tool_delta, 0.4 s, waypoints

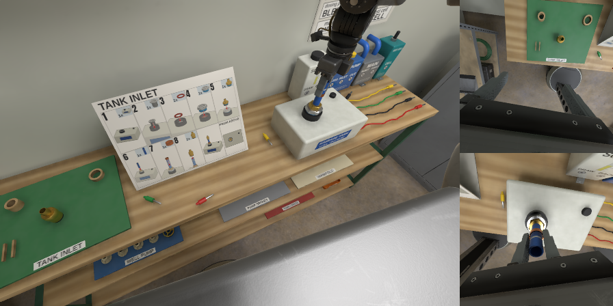R 294 422 541, 0 100 -1, 70 1 72, 26. L -601 260 60, 0 100 0, 95 0 30, 110. Base. Camera 641, 0 82 57, 100 0 0

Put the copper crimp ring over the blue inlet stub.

R500500537500500500492 L500500500 B500500500
